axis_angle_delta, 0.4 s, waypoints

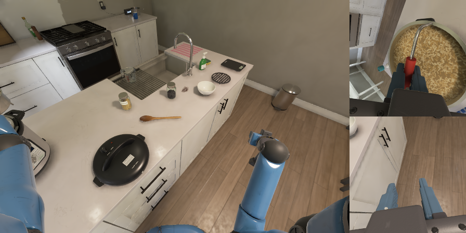R 481 -404 1144, 69 -32 -65, -42 -91 0, 40. L 555 747 1375, 26 52 -81, -36 -73 -58, 15. Base. Head -2 48. Camera 110 -2 1715, 67 -3 -75, -4 -100 0

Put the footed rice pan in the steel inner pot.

right position: 0.0 -0.1 0.0; rotation: 0.05 -0.95 -0.32 0.4; gripper: 4.1
left position: -5.2 7.5 -1.1; rotation: 0.03 -0.04 1.00 10.3; gripper: 0.0
base: 0.1 0.1 0.0
